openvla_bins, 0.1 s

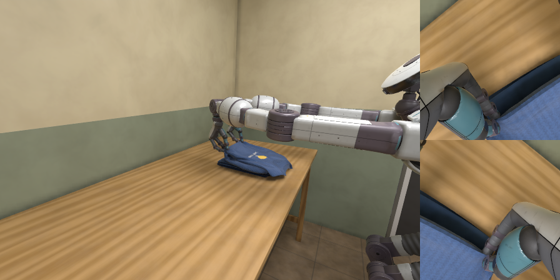R 203 6 1389, 48 87 -10, -69 45 57, 0, tips 21 48 153, 30 66 155, 6 63 153. L 84 52 1221, 47 88 -11, 69 -44 -58, 0, tips 22 -39 154, 31 -58 153, 6 -59 154. Base. Camera 454, 0 -97 -24

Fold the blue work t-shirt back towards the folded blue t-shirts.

127 130 129 128 128 130 0 128 128 128 128 128 128 128 128 128 127 129 129 128 126 128 0 128 128 128 128 128 128 128 128 128 128 128 128
